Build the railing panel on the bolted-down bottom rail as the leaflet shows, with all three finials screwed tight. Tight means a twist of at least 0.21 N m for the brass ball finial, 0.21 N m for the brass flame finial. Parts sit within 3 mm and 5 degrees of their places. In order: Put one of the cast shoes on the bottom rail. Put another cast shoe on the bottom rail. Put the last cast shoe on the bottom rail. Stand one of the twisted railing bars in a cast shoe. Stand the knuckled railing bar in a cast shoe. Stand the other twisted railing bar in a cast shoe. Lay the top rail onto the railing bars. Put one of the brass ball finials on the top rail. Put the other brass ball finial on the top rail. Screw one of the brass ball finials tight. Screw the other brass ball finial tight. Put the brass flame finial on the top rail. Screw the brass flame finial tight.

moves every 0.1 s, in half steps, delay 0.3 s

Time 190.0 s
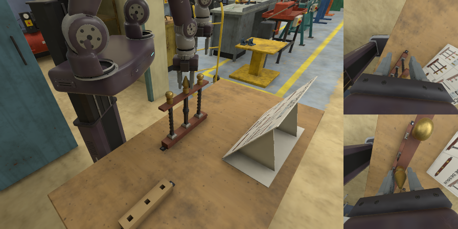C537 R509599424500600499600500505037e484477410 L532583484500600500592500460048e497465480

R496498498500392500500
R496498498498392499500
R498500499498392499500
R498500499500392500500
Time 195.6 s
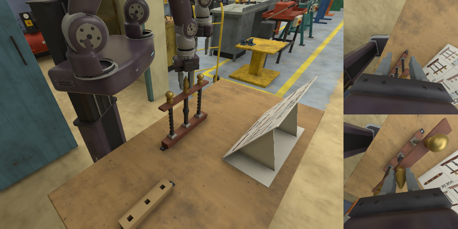C537 R509599424499600499600501500029e485478410 L532583484500600500592500460048e497465480

R497498496501562498500
R496498498501522498500
hold
hold
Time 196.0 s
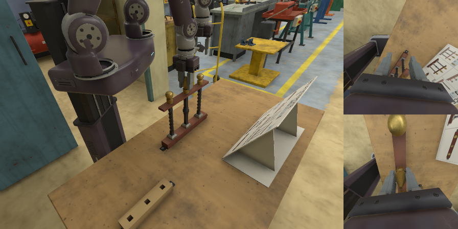C537 R509599424499600500572500431029e484478410 L532583484500600500592500460048e497465480

R497498496500454500510
R497498496498408499508
R498498499499392497500
R498500499500390500500
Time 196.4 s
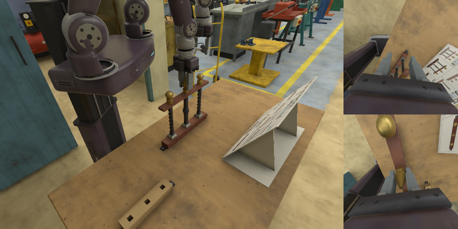C537 R509599424500600500573500431034e484478410 L532583484500600500592500460048e497465480

R498500499500390500500
R498498499500392500500
R496498498500392500500
R496498498500392500500
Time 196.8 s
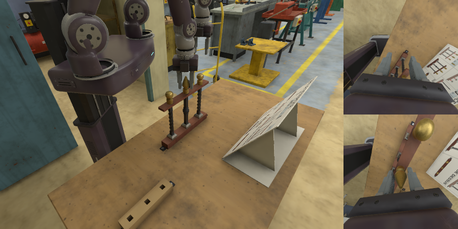C537 R509599424500600499600500506037e484478410 L532583484500600500592500460048e497465480

R496498498498392499500
R498498499498392499500
R498500499500390500500
R499500497500390500500
